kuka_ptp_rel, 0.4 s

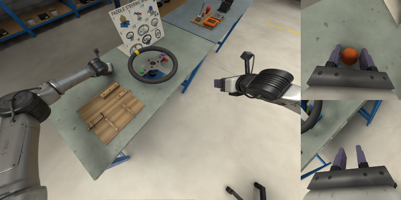R joints 93 74 -90 125 -115 62 45, 509 -330 184, 63 13 -77, 21 -98 0, 29. L joints 81 37 -97 69 -130 47 60, 751 302 31, 68 8 -73, 13 -99 0, 51. Torso joints 295. Base. Head 0 63. Camera 223 0 566, 45 0 -89, 0 -100 0

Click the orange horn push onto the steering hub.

L: PTP_REL {A1 0.33, A2 0.16, A3 0.12, A4 0.33, A5 0.25, A6 0.37, A7 -0.18}
L: GRIP(34.2)
